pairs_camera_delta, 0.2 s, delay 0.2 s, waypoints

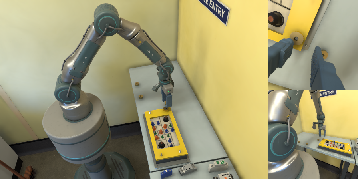R 184 62 1226, 11 73 67, -27 -63 73, 40. Base. Camera 973, -11 -74 -67

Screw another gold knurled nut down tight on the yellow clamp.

position x=+0 y=-14 z=+36 rotation rx=-5.4 ry=-36.2 rz=-32.7 | base forward=+0 left=+0 turn_left=+0.0
